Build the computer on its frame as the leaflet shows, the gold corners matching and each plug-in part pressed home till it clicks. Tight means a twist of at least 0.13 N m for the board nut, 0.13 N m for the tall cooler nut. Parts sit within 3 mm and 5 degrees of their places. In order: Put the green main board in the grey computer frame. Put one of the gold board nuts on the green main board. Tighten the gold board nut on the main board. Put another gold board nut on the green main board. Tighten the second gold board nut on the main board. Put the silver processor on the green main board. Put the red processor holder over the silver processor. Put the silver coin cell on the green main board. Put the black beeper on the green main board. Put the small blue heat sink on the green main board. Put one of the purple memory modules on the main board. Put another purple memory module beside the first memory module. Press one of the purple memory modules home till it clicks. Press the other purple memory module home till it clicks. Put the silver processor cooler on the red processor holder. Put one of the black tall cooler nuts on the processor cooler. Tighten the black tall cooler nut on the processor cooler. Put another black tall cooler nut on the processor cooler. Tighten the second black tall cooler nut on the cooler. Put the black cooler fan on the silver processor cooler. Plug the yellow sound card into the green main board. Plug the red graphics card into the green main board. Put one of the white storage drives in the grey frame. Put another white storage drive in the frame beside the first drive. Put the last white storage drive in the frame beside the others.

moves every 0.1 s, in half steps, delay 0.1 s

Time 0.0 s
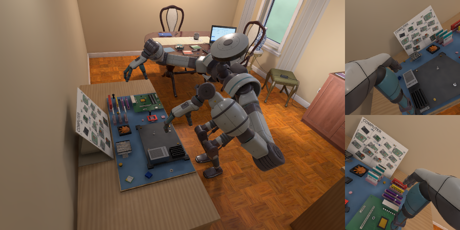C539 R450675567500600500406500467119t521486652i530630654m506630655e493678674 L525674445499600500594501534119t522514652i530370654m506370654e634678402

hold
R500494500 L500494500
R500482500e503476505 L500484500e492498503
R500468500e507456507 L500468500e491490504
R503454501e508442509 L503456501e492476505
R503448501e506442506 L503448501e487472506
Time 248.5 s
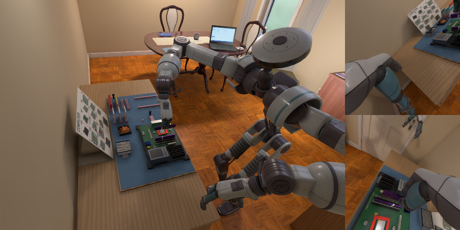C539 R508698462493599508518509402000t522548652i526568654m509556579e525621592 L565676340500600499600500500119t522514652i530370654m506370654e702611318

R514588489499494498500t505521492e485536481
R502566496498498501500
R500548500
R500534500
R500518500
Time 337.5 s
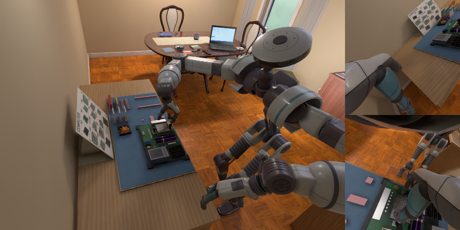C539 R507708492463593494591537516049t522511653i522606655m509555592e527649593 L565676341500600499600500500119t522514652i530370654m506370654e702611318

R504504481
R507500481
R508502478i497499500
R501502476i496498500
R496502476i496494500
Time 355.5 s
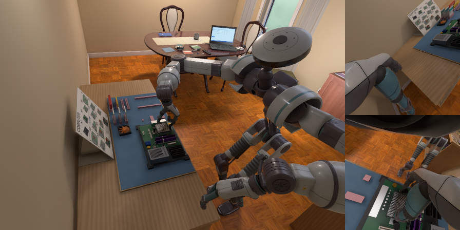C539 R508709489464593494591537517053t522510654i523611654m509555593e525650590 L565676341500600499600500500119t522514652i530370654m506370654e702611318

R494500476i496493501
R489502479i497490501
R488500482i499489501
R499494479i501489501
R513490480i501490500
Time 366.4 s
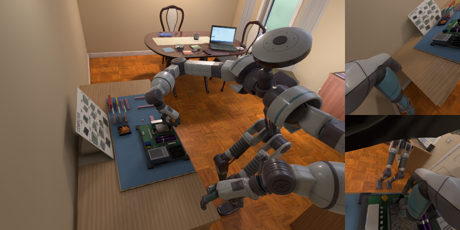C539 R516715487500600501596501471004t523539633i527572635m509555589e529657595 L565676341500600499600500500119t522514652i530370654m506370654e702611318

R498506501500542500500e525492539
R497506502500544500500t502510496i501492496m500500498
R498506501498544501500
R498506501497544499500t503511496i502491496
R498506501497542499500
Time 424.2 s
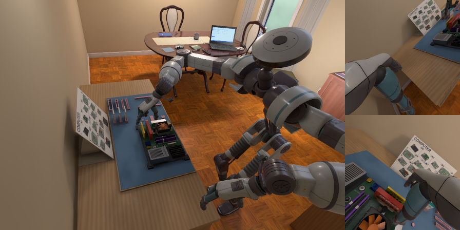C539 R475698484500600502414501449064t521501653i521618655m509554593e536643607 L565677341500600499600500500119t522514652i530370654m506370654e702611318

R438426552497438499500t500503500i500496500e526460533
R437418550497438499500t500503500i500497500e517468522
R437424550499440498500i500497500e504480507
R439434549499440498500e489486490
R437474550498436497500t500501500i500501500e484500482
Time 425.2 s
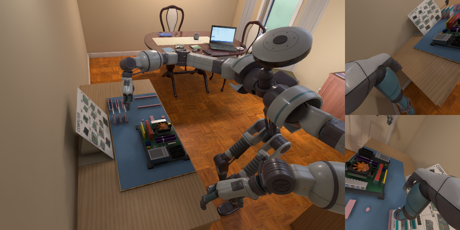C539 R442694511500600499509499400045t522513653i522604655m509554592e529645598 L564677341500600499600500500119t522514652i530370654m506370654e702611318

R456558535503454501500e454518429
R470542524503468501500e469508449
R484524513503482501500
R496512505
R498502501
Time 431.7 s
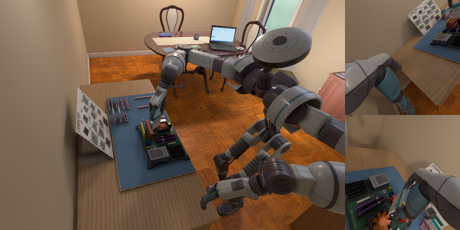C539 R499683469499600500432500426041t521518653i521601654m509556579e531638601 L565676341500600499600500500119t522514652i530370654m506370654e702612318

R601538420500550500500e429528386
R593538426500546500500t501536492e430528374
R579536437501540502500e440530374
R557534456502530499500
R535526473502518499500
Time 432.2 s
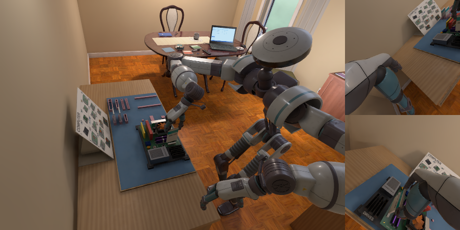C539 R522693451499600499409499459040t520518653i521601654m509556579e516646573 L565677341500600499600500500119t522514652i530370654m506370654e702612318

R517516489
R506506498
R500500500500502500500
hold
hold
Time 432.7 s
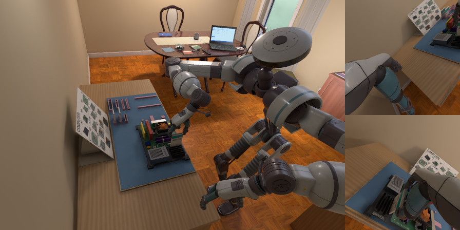C539 R526695449499600500406499465040t520518653i521601654m509556579e515648569 L565676341500600499600500500119t522514652i530370654m506370654e702611318

R499502498499502498500
R499504498497504495500
R500506500497504495500
R500506500
R500506500
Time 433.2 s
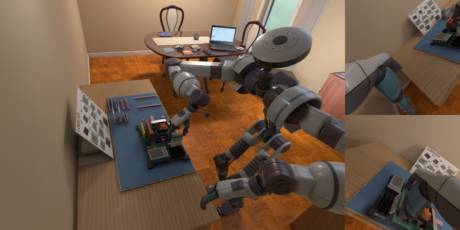C539 R526696449502600498406501467040t520518653i521601654m509556579e515650569 L565677341500600499600500500119t522514652i530370654m506370654e702611318

R500506500
R500506500
R500508500
R500508500
R500508500
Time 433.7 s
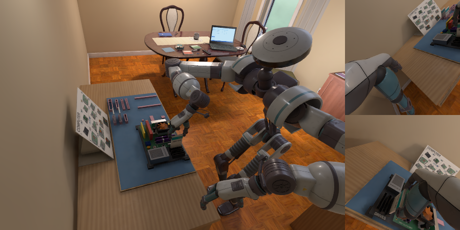C539 R525698449502600498406501467040t520518653i521601654m509556579e515651570 L565677341500600499600500500119t522514652i530370654m506370654e702611318

R500508500
R500510500
hold
Rt504536492
hold
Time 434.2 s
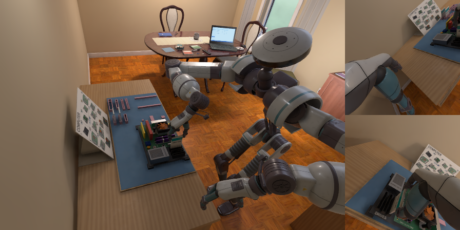C539 R525700449502600498406501467040t520518653i521601654m509556579e516652570 L565677341500600499600500500119t522514652i530370654m506370654e702611318

hold
Rt505550484i508450485
R500500500500502500500t506553482i509447483
Rt506554482i509446483
hold
R500504500
R500510500
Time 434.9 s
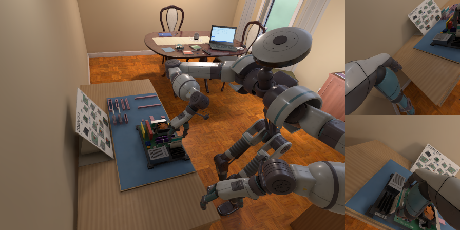C539 R525700449502600498405501468039t521519653i525602655m509556579e515652569 L565677341500600499600500500119t522514652i530370654m506370654e702611318

R500516500
R499518498e502502503
R499518498i505444482
R499516498
R500518500
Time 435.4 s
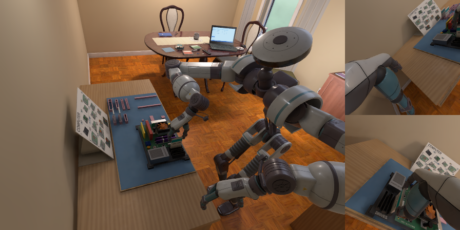C539 R526703449502600498405501469039t521519653i524602655m509556579e516653569 L565676341500600499600500500119t522514652i530370654m506370654e702611318

R500516500
R500516500t506552482
R499516498
R499520498
R499524498
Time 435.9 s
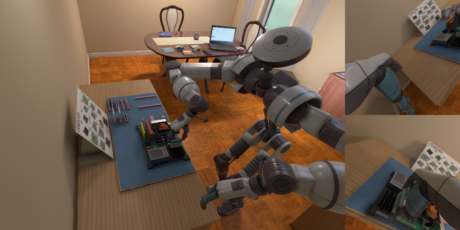C539 R526705449502600498405501468039t521520653i523602655m509556579e516655570 L565676341500600499600500500119t522514652i530370654m506370654e702611318

hold
hold
hold
R499514498
R499508498
R499502498
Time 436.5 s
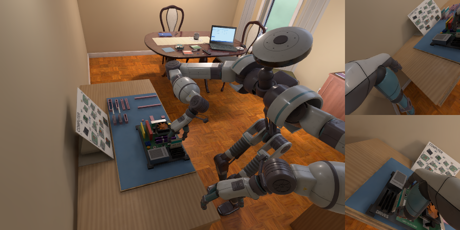C539 R526706449501600498405501468039t521520653i523602654m509556579e516655570 L565676341500600499600500500119t522514652i530370654m506370654e702611318

R499498498
R499494498
R499492498
R499492498
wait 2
Rt502528495i502470496
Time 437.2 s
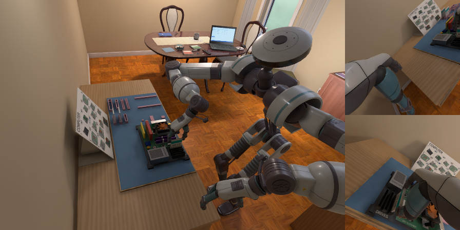C539 R526705449502600498405501468040t521519653i523602655m509556579e516655570 L565676341500600499600500500119t522514652i530370654m506370654e702611318

Rt499500500i500499500
Rt500499500i500501500
Ri501501500
Rt501501500i501501500
Ri500501500
Rt501497499i500505500m500500501
Rt501492500i499509500m500499506
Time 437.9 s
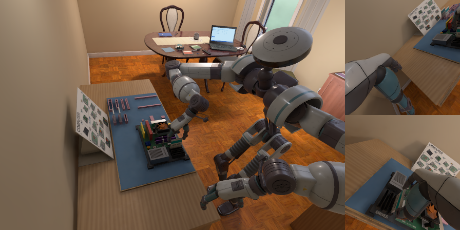C539 R526704449502600498405501468044t521516653i523605655m509556579e516654570 L565677341500600499600500500119t522514652i530370654m506370654e702611318

Rt501487500i499510500m500500507
Rt500492500i499505500m500500507
Rt500497500i499500500m500500507
Rt500501500i499498500m500499506
Ri499497500m500499505
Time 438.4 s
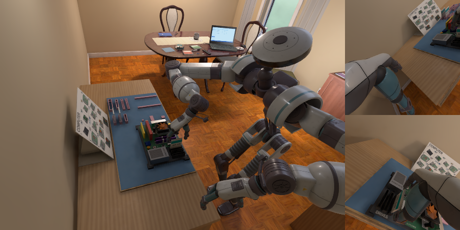C539 R525704449502600498405501468059t521505653i522614655m509555589e516654570 L565677341500600499600500500119t522514652i530370654m506370654e702611318

Rt500501500i500497500
Ri500497500
Rm500500501
R500496500
R500490500i500499500e496486500
R500480500
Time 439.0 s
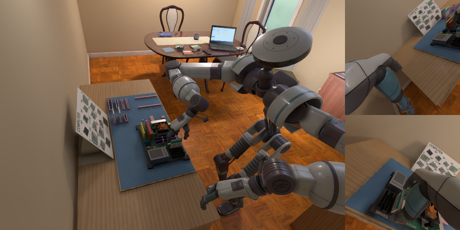C539 R525704449502600498405501468055t521506653i521610655m509554593e516653570 L565677341500600499600500500119t522514652i530370654m506370654e702611318

R500470500
R493462504500496500500
R478460514500490500500
R453466530500478500500
R424472552500466500500e544462609
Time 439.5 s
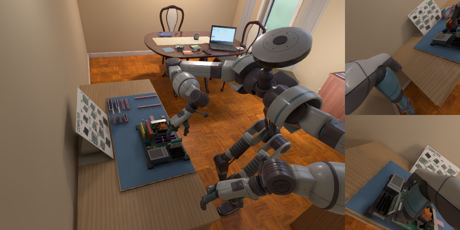C539 R523695450502600498407501463055t522506653i521609655m509554593e517647576 L565677341500600499600500500119t522514652i530370654m506370654e702611318

R405482566500456500500e560464623
R395488570500452500500e564470614
R395494570499452498500e561474599
R394498568497454499500
R394502568498454501500
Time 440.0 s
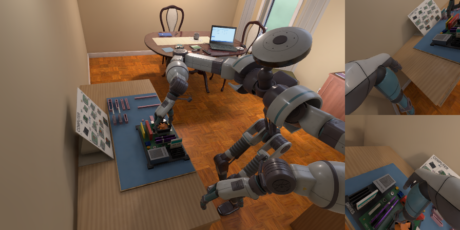C539 R498692466502600500428502430055t521506653i521609655m509554593e531640602 L565676341500600499600500500119t522514652i530370654m506370654e702611318

R394506568498452501500
R397506569498452501500
R397508569498454501500
R396510567498454501500
R396510567500452500500
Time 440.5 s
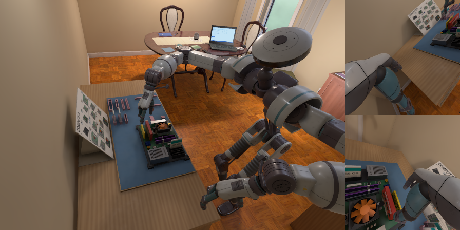C539 R471693484501600500463500407055t521506653i521609655m509554593e535640606 L565676341500600499600500500119t522514652i530370654m506370654e702611318

R398512566500452500500e473510465
R399512565501452502500e465510453
R398514566501454502500e460512442
R398514566501454502500e448512424
R403516563501454502500e446508413
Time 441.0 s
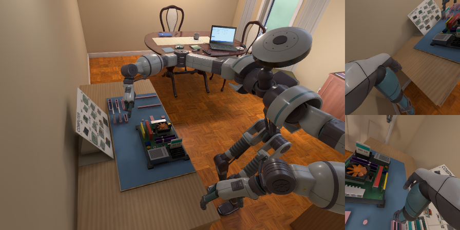C539 R444696501501600499504499400055t521506653i521609655m509554593e526644593 L565676341500600499600500500119t522514652i530370654m506370654e702611318

R414520555501458502500e448504408
R432522542504468502500
R454522528504480502500
R476522515504488502500
R493522507
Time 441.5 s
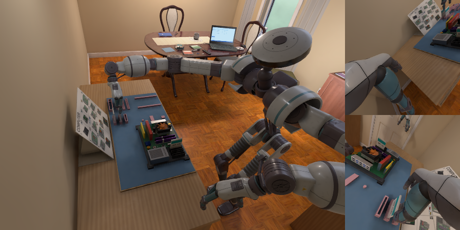C539 R426701512501600498532498405055t521506653i521609655m509554593e517646575 L564677341500600499600500500119t522514652i530370654m506370654e702611318

R499516503
R500508500
hold
hold
hold
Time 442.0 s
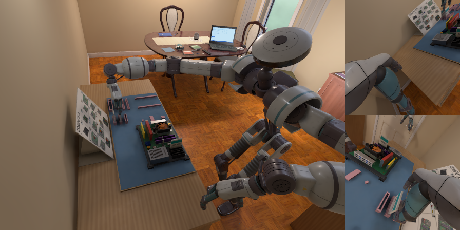C539 R426704513500600500534500406055t521506653i521609655m509554593e516646574 L565677341500600499600500500119t522514652i530370654m506370654e702611318

R499512503
R499522503500502500500
R498524501
R500516500
R500512500
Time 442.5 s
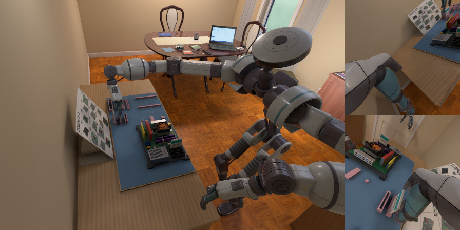C539 R426707513500600500533500406055t521506653i521609655m509554593e517648574 L565677341500600499600500500119t522514652i530370654m506370654e702611318

R500508500
hold
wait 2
Rt500505500i500497500
Rt500506500i500496500
Rt500506500i500496500
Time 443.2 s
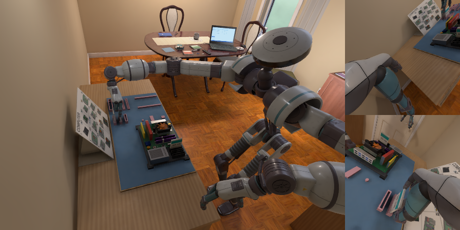C539 R426709513500600500533500406052t522509653i521608655m509554593e517649574 L565677341500600499600500500119t522514652i530370654m506370654e702611318

Rt500505500i500496500
Rt500505500i500496500
Rt500504500i500496500
Rt500499500i500495500
Rt500511499i501488499m500500498
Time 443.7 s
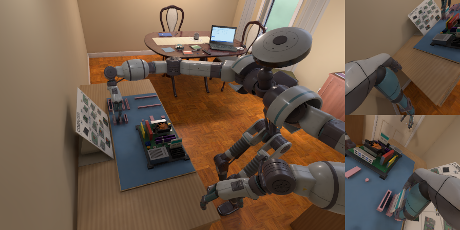C539 R426709513500600500533500406044t522514653i521602655m509554593e517649574 L565677341500600499600500500119t522514652i530370654m506370654e702611318

Rt502525497i503476497m500499496
Rt502538493i504467494
Rt503536493m500500496
Rt503538492i505464493m500500496
Ri505464493m500500496
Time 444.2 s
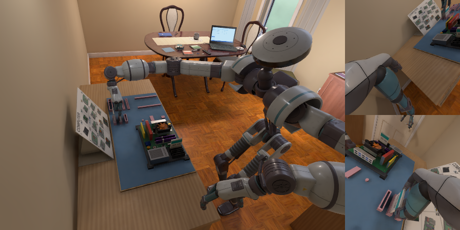C539 R426709513500600500533500406040t521517653i522600655m509554587e517649574 L565677341500600499600500500119t522514652i530370654m506370654e702611318

Rm500500496
hold
Rm500500496
hold
Rm500501497
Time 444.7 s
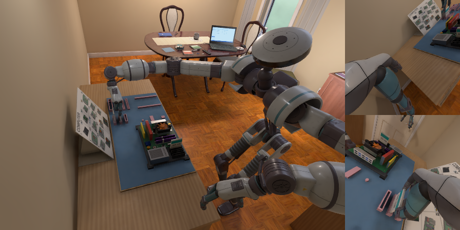C539 R426709513500600500533500406040t521517653i522600655m509554581e517649574 L565677341500600499600500500119t522514652i530370654m506370654e702611318

R500496500
R500492500
R500488500m500501498
R500486500
R500484500
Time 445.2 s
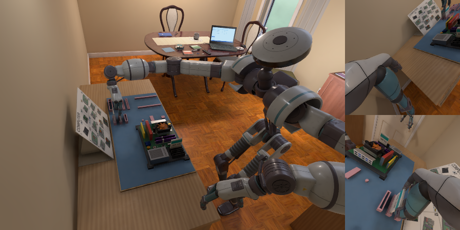C539 R426707513500600500533500405041t521517653i522600655m509556579e517648574 L565677341500600499600500500119t522514652i530370654m506370654e702611318

R500482500
R500480500
R500476500
R500472500e500482504
R500476500
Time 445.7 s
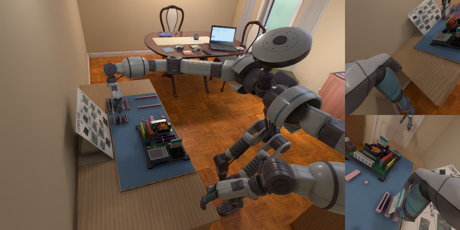C539 R426701513500600500533500406041t521517653i522600655m509556578e516645575 L565677341500600499600500500119t522514652i530370654m506370654e702611318

R501486502
hold
R500500500
hold
R507496493500504500500t505537492
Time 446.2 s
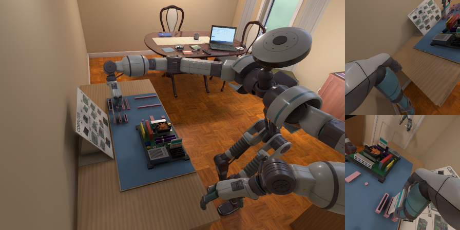C539 R426700513500600500533500405041t521517653i522600655m509556578e516644575 L565677341500600499600500500119t522514652i530370654m506370654e702611318

R522488483500510500500
R544478469500520500500
R569472453500530500500
R591470441500538500500e549486590
R601466432498544501500
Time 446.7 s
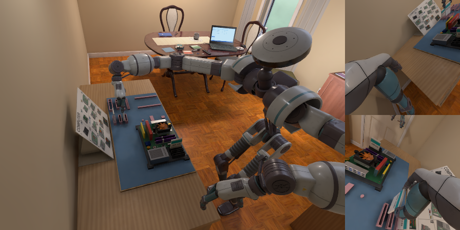C539 R439695504500600501513501401041t523517653i522600655m509556578e524643591 L565677341500600499600500500119t522514652i530370654m506370654e702611318

R604458428498548501500
R607456426497548499500
R606456424497546499500e532470546
R606456424497546499500
R606458424497548499500
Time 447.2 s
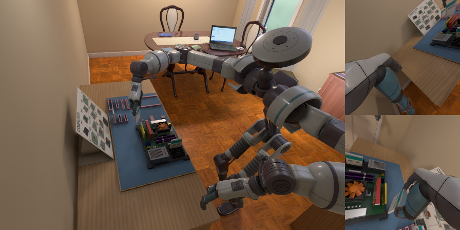C539 R466684485499600501471501404041t523517653i522600655m509556578e533636605 L565677341500600499600500500119t522514652i530370654m506370654e702611318

R605460427497548499500
R605464427497546499500
R603468427497546499500e479480475
R601472425497546499500
R603476427500546500500
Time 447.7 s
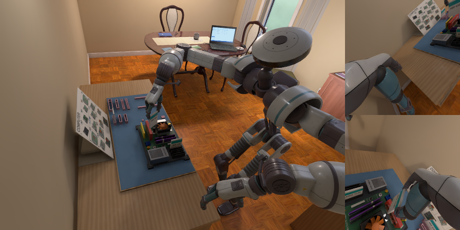C539 R493675467499600500435499424041t523517653i522600655m509556578e530631601 L565676341500600499600500500119t522514652i530370654m506370654e702611318

R604482425500548500500
R604486425500548500500e434482388
R600494426500546500500e433478374
R591504434500540500500
R577516446502534499500t502537492
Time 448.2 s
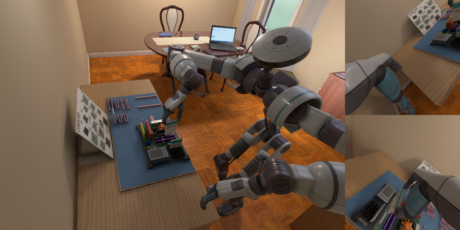C539 R519672449499600499410498456041t523517653i522600655m509556578e515628574 L565676341500600499600500500119t522514652i530370654m506370654e702611318

R554530462502524499500
R531544478502516499500
R513558491e493526471
R503566498e499530491
R498566501e502534503
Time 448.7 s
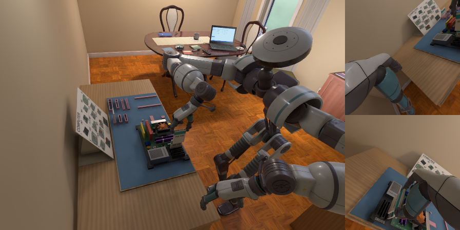C539 R527684443499600500405499468041t522517653i522600655m509556578e510634560 L565677341500600499600500500119t522514652i530370654m506370654e702611318

R501562502e503538505
R500546500e503526501
R500532500
R500514500
hold
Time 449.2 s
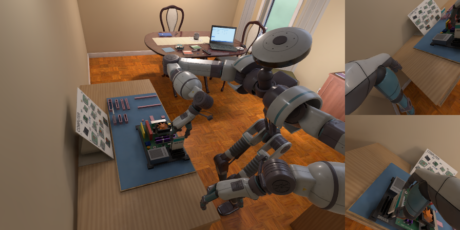C539 R527695443499600500405499468041t522517653i522600655m509556578e511640560 L565677341500600499600500500119t522514652i530370654m506370654e702611318

hold
hold
R499502498
R501504497501498497500
R501506497
R500506500
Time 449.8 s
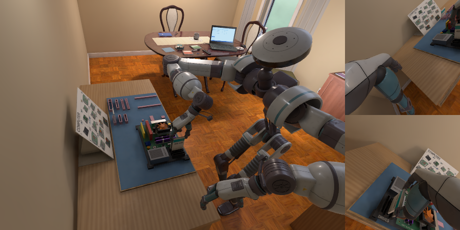C539 R527696443500600500406500467041t522517653i522600655m509556578e511640560 L565677341500600499600500500119t522514652i530370654m506370654e702611318

R500506500
R500506500
R500508500
R500508500
R500508500
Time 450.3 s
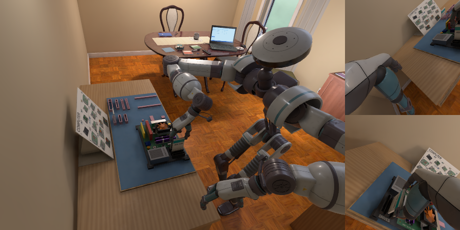C539 R527698443500600500406500467041t522517653i522600655m509556578e511642560 L565677341500600499600500500119t522514652i530370654m506370654e702611318

R500506500
R500508500
R500508500
R500506500
hold
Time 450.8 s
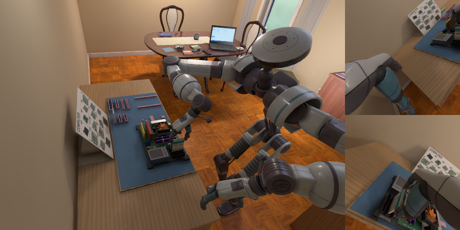C539 R527699443500600500406500467041t522517653i522600655m509556578e511643560 L565677341500600499600500500119t522514652i530370654m506370654e702611318

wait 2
R498500501t504551485i507451485
R498500501499500498500t504554483i507447483
Rt505556481i506446481
R500506500i503445481
R502512499
